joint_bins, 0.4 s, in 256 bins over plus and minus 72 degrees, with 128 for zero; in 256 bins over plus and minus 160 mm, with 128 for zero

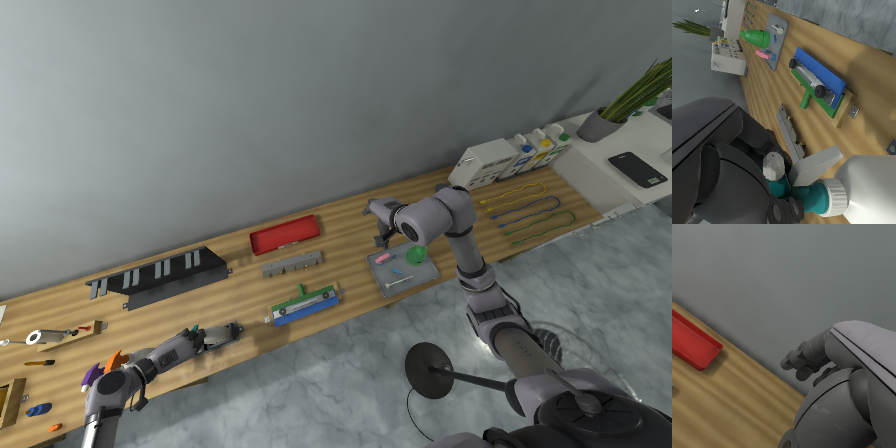R joints 14 28 126 -154 100 -164, 461 -235 475, 0 0 -100, 100 0 0, 96, tips 15 -12 123, 26 105 124, 5 106 125, -16 106 122, -40 102 103. L joints -10 41 89 92 -57 -126, 413 402 217, 60 -5 -80, 6 100 -2, 10, tips 14 -35 124, 22 -60 125, 5 -60 124, -12 -43 56, -28 -40 51. Torso joints 725. Base. Camera 221 -23 1040, 45 -17 -88, -35 -94 0

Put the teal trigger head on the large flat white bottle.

128 128 128 128 128 128 255 128 128 128 128 128 128 128 128 128 128 128 128 128 128 128 129 128 129 125 125 134 32 124 153 139 129 112 134 128 115 134 128 128 128 128 128 128 128 128 128 128
